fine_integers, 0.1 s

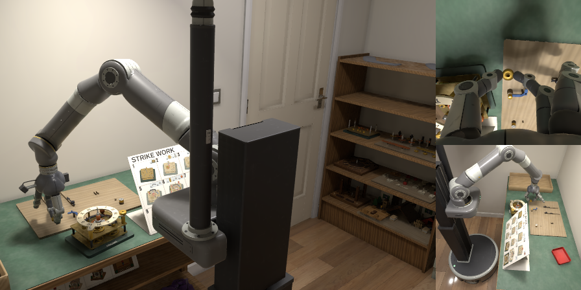R 617 296 72, 1 -1 -100, 100 -1 1, 20, tips 0 -23 176, 30 111 168, 0 20 178, -30 121 160. Base. Camera -746 699 842, 71 -61 -35, -65 -76 3
61721,29559,7180,22231,22060,-15,2020,0,-2327,17598,3034,11105,16820,0,2023,17755,-3034,12143,15973,0,0,0

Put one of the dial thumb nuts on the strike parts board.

61686,29535,6068,22248,21995,133,537,0,-1512,17329,3034,11279,16740,0,994,17395,-3034,12169,15951,1,3,3
